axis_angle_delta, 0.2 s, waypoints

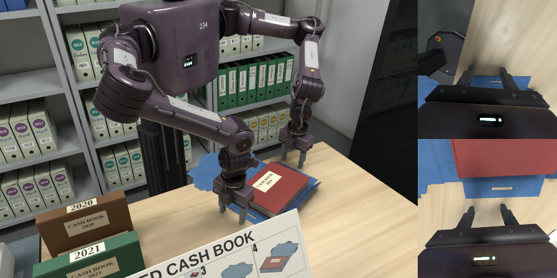R 425 -169 19, -2 0 -100, 100 5 -2, 59. L 427 175 19, -2 0 -100, 100 -7 -2, 59. Base. Camera 821 -669 693, -58 61 -54, 74 68 -3

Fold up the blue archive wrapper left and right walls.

right position: 0.1 0.1 -0.1
left position: -0.4 0.3 -0.2; rotation: 0.00 0.05 1.00 1.0
base: 0.0 0.0 0.0
